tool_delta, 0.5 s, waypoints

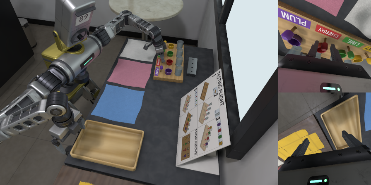R -248 683 391, 0 100 0, 43 0 90, 110. L 173 822 1088, 34 94 0, 0 0 100, 40. Base. Camera 1665, 1 73 68, 100 -1 0

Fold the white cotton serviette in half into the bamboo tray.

R500500500 L492503447 B500500500
